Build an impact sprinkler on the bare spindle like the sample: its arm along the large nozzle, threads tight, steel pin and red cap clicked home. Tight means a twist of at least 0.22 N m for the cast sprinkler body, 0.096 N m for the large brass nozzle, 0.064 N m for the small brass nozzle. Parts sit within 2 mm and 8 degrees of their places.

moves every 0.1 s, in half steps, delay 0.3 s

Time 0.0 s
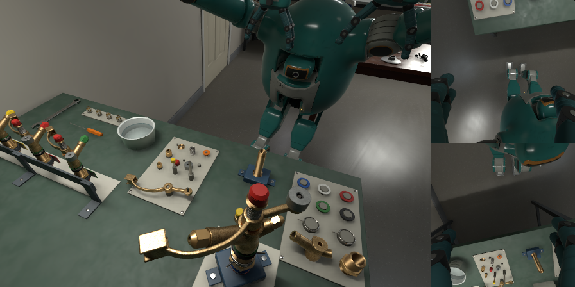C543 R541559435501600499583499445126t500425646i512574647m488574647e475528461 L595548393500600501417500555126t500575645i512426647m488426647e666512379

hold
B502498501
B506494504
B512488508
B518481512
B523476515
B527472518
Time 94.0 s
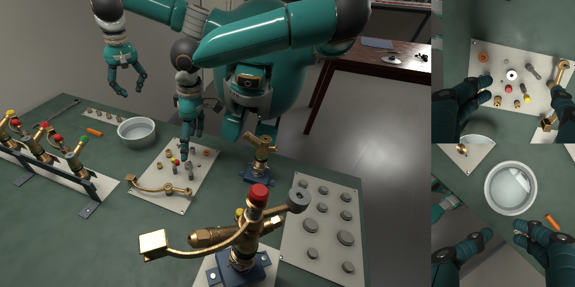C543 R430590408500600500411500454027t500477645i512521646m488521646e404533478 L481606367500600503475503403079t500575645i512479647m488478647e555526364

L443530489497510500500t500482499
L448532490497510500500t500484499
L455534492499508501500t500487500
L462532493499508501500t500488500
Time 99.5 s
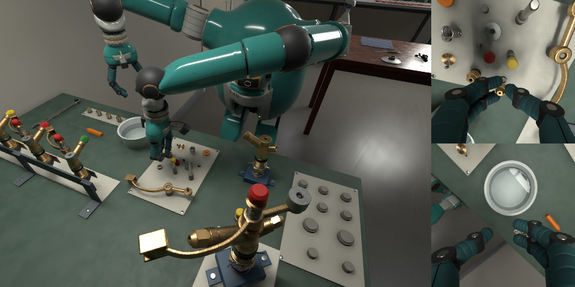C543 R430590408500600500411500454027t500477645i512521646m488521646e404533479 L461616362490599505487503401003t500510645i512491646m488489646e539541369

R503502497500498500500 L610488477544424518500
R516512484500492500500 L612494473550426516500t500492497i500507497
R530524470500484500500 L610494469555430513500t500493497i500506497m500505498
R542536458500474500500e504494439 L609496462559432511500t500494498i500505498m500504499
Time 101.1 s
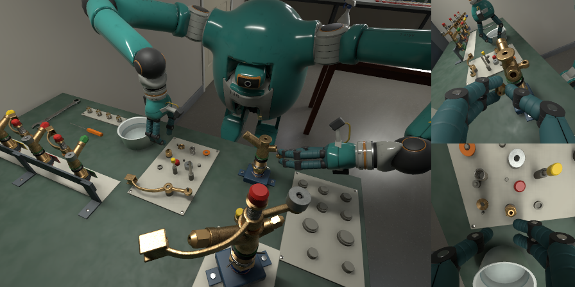C543 R460615379500600501456501410027t500477645i512521646m488521646e413539435 L543598345417540538552533579003t500510645i512492647m488489646e641544371

hold
hold
hold
R496508499500502500500
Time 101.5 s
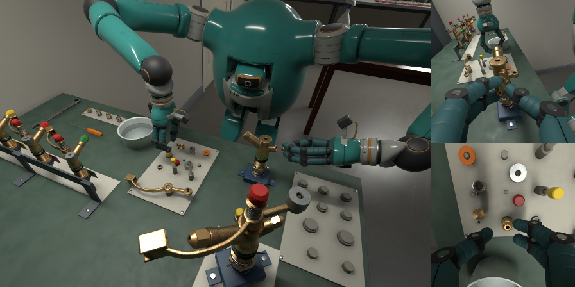C543 R463618376500600500462500408027t500477645i512521646m488521646e415541431 L545597349414534539547521586003t500510645i512491647m488489646e643544373

R492516497500504500500
R493522496
R499526499
R500528500
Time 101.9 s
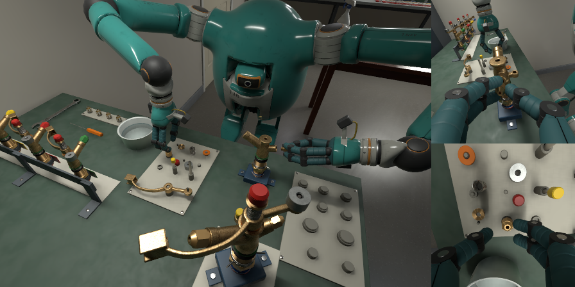C543 R462618376500600500461500408027t500477645i512521646m488521646e415541431 L545597349415534539548521585003t500510645i512491647m488489646e643544373

R500524500
R500516500
R500510500
hold
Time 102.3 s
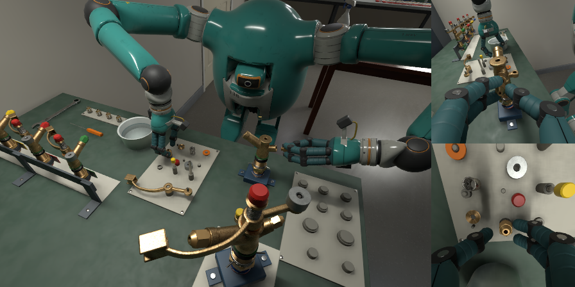C543 R462624376500600500460500408027t500477645i512521646m488521646e415544430 L545597349415534539548521585003t500510645i512491647m488489646e643544373

hold
hold
hold
hold
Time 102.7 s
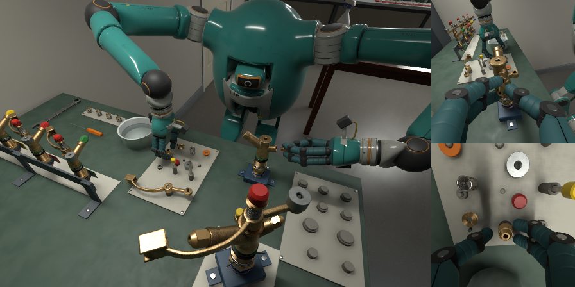C543 R462626375500600500460500408027t500477645i512521646m488521646e415545430 L545597349415534539548521585003t500510645i512491647m488489646e643544373

R501500499
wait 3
Rt500508500i500492500m500492500
R499502499t500501500i500499500m500499500
Rt500505499i500496499m500496499
R500502500t500505500i500495500m500495500
Rt500504500i500496500m500496500
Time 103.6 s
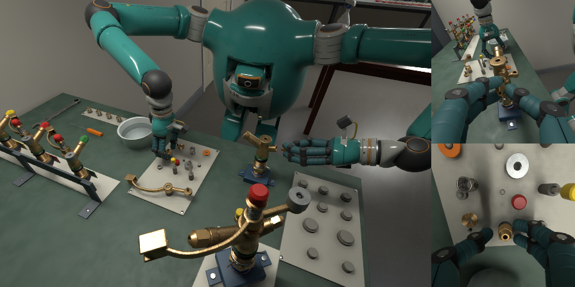C543 R462626375500600500460500408024t500479645i512520647m488520647e415545430 L545597349415534539548521585003t500510645i512491647m488489646e643544373

Rt500504500i500496500m500496500
Rt500501500m500499500
Rt500504499i500497499m500496499
R500498500t500508497i500495498m500493498
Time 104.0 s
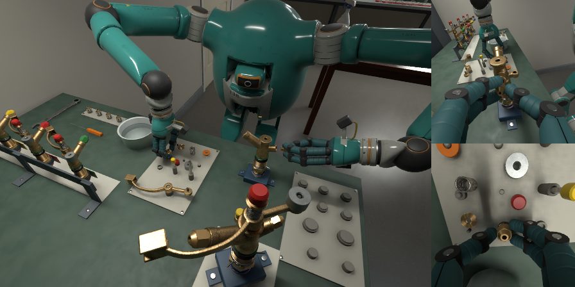C543 R462626375500600500460500408013t500485645i512514646m488516647e415545430 L545597349415534539548521585003t500510645i512491647m488489646e643544373

R500494500t500509496i500494498m500492497
R500486500t500507497i500496498m500494497
R504478499500498497500i500495499m500494498
R523470494494492486500
R544460490487486476500
